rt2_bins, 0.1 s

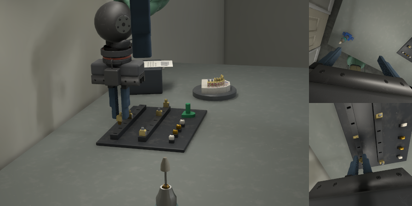R 839 -412 54, 0 -1 -100, -96 29 0, 13. L 773 72 319, 0 0 -100, 0 -100 0, 110. Base. Camera 762 699 437, 0 -95 -31, -100 1 -4

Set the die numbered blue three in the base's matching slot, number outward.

0 125 124 139 128 128 133 255 128 128 128 128 128 128 0 128 128 128
